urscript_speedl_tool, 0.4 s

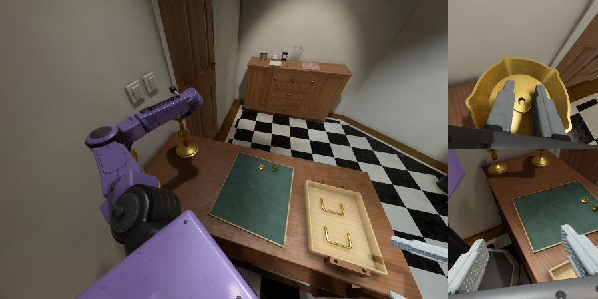R 334 363 32, -65 55 53, 58 -9 81, 94. L -251 448 701, -54 65 53, 70 0 71, 25. Base. Head 48 46. Camera 733, 0 72 69, 100 0 0

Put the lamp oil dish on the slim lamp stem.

speedl(in_tool([0.000, 0.000, 0.000, 0.00, 0.00, 0.00]), a=5) # right
rq_move(0) # right
speedl(in_tool([-0.009, 0.003, 0.008, 0.00, 0.00, 0.00]), a=5) # left
rq_move(255) # left
set_base([0.000, 0.000, 0.000])
set_head([0.00, 0.00])
